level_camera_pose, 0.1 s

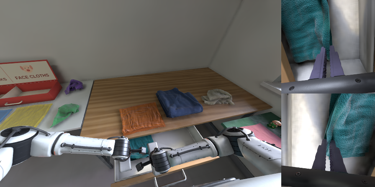R 60 679 182, -7 94 33, -20 -34 92, 9. L -80 644 155, -3 99 12, 21 13 -97, 9. Base. Head -12 42. Camera 1369, 0 67 74, 100 0 0
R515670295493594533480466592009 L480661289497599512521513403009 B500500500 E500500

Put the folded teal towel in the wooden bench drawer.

R515670296493594533480466592009 L480661289497599512521513403004 E501500
